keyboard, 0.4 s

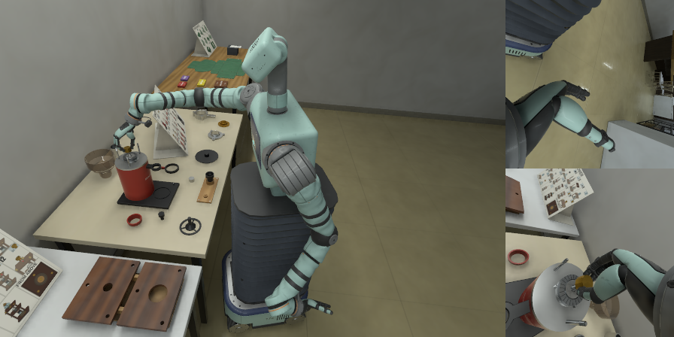R -490 650 928, 1 100 0, -87 1 -50, 19, tips 12 22 104, 18 54 104, 3 53 106. L 326 981 443, 95 -7 -30, -23 -81 -54, 81, tips 13 10 103, 18 -89 104, 3 -90 105. Base. Camera 1633, 3 62 79, 100 -5 0

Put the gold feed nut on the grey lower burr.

R> f2 x15 middle 0 -1 -1
